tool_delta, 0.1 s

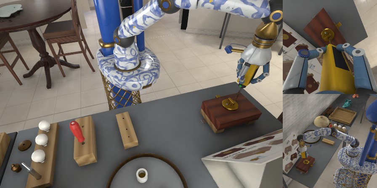R 381 425 525, 1 100 4, 81 -4 59, 35, tips 0 -18 144, 26 13 146, -25 15 145. Base. Camera 649, -4 68 74, 100 5 0

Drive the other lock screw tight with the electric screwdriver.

R500500507500500501485t501525485i462482476m537483476 B500500500
